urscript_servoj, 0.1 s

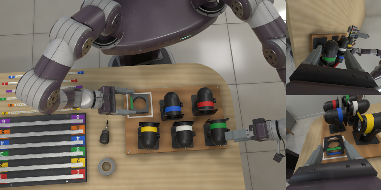R joints 47 59 21 121 -109 -52 157, 273 -172 46, 23 85 -48, 97 -26 0, 69. L joints 12 62 24 50 -132 -81 -51, 518 122 98, -20 -79 -57, -14 -56 82, 74. Torso joints 744. Base. Camera 581 -241 1203, -27 10 -96, 32 95 1
servoj([0.8168, 1.0302, 0.3706, 2.1036, -1.9088, -0.9138, 2.7463]) # right
rq_move(68) # right
servoj([0.2179, 1.0785, 0.4166, 0.8781, -2.3074, -1.4151, -0.8887]) # left
rq_move(55) # left
set_torso([0.744])
set_base([0.000, 0.000, 0.0000])

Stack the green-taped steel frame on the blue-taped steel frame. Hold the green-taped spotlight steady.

servoj([0.8115, 1.0619, 0.3756, 2.0742, -1.8941, -0.8953, 2.7359]) # right
rq_move(98) # right
